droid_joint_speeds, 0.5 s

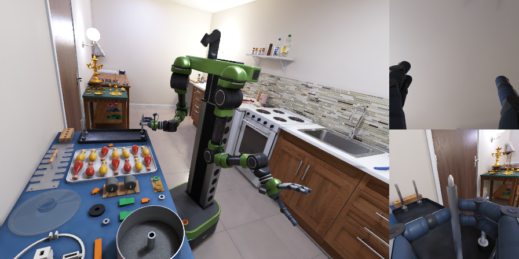R joints -40 -47 139 91 66 -2, 307 -336 155, 40 -92 0, -92 -40 0, 6, tips 0 -11 128, 12 12 130, -12 12 130. L joints 78 -8 131 1 -69 -1, 191 730 191, 22 97 8, 2 8 -100, 126, tips 0 75 145, 12 -74 147, -12 -74 147. Torso joints 523. Base. Camera 864 795 652, -65 -66 -39, -75 65 15

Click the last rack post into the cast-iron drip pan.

[-0.01, 0.00, -0.05, -0.02, 0.01, 0.06, 1.00, 0.000, 0.000, 0.000, 0.000, 0.000, 0.000, 0.000, 0.000, 0.000, 0.00, 0.00, 0.00, 0.00, 0.00, 0.00, 0.00, 0.000, 0.000, 0.000, 0.000, 0.000, 0.000, 0.000, 0.000, 0.000, 0.000, 0.000, 0.000, 0.000]
